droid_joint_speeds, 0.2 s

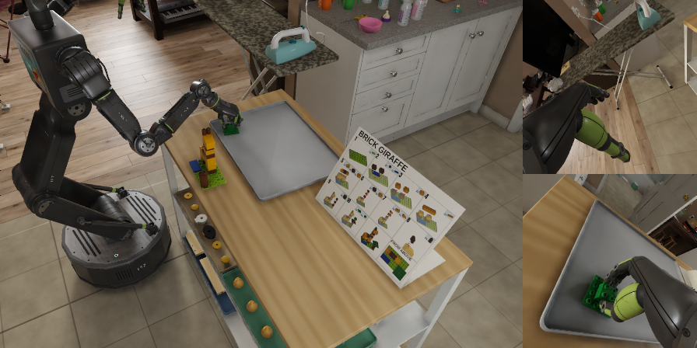R joints 15 22 -1 101 4 -82 30, 509 -356 31, 1 -2 -100, 89 -45 1, 25, tips 14 27 124, 24 67 125, 7 68 125, -10 43 56, -22 42 51. L joints 74 59 -42 122 69 -102 50, 444 260 335, 0 0 -100, -100 0 0, 96, tips 15 12 123, 21 -106 124, 4 -106 125, -13 -107 122, -28 -104 102. Torso joints 442. Base. Camera -293 -1510 1070, 47 56 -69, 76 -65 0

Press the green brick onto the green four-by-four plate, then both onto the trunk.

[0.16, 0.08, 0.06, 0.26, 0.11, -0.41, -0.07, 0.89, 0.000, 0.000, 0.000, 0.000, 0.000, 0.000, 0.000, 0.000, 0.000, 0.000, 0.000, 0.000, 0.000, 0.000, 0.000, 0.00, 0.01, 0.01, 0.01, 0.01, 0.00, 0.00, 0.00, 0.000, 0.000, 0.000, 0.000, 0.000, 0.000, 0.000, 0.000, 0.000, 0.000, 0.000, 0.000, 0.000, 0.000, 0.000, 0.000, 0.000, 0.000, 0.00]
